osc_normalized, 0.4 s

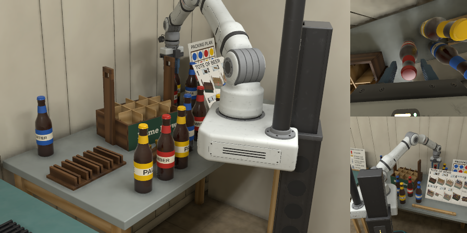R 449 -554 199, 0 0 -100, -55 -83 0, 56. Base. Camera -62 1393 733, 23 -91 -35, -97 -25 2

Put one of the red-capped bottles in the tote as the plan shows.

[0.000, 0.000, -0.002, 0.000, 0.000, 0.000, 0.68, 0.000, 0.000, 0.000]
